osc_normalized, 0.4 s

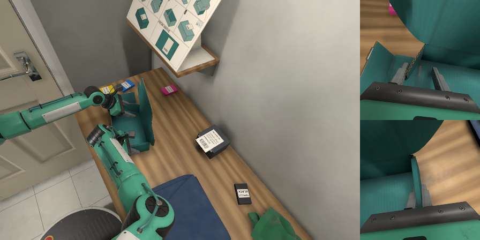R 493 146 24, 52 -21 -83, -37 -93 1, 9. L 593 347 32, 65 -24 -72, -36 -93 -2, 58. Base. Camera 330 -204 803, 46 37 -81, 76 -64 13

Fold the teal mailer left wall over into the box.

[-0.003, 0.001, 0.002, 0.000, 0.000, 0.000, 1.00, -0.099, 0.231, 0.360, -0.008, 0.350, -0.097, -0.11, 0.000, 0.000, 0.000]
